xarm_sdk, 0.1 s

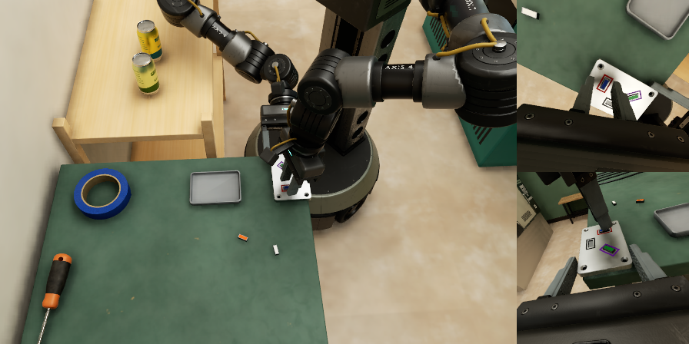R 438 258 14, 57 76 -31, 80 -60 0, 80. L 494 320 36, 18 -4 -98, -36 -93 -3, 28. Camera 859 633 816, -36 -41 -84, -76 65 1
right.set_servo_cartesian([438.0, 258.4, 14.4, -179.4, -72.0, 52.7])
right.set_gripper_position(616)
left.set_servo_cartesian([493.6, 319.9, 36.1, -178.3, -10.5, -21.2])
left.set_gripper_position(213)

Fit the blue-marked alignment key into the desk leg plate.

right.set_servo_cartesian([437.9, 258.4, 14.6, -179.6, -71.9, 52.9])
right.set_gripper_position(510)
left.set_servo_cartesian([493.4, 320.6, 36.2, -177.7, -12.4, -11.2])
left.set_gripper_position(469)
